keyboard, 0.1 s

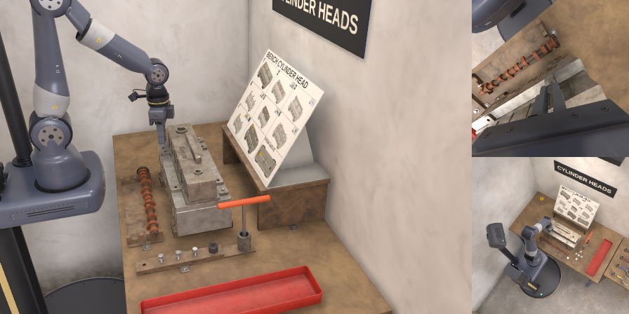R -246 637 1249, -1 100 0, 0 0 100, 11. Base. Camera 793, -1 49 87, 100 1 0

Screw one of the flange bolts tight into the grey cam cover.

> d2 f4 x11
